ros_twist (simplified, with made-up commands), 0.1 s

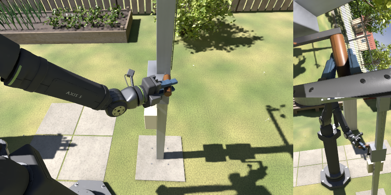R 192 627 1023, 24 96 -15, 13 12 98, 28. Camera 467 276 1462, -51 42 -75, 67 74 -4

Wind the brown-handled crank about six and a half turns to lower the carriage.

twist: {linear: {x: 0.141, y: 0.149, z: -0.139}, angular: {x: 0.00, y: 0.00, z: 0.00}}
gripper: {position: 0.000}
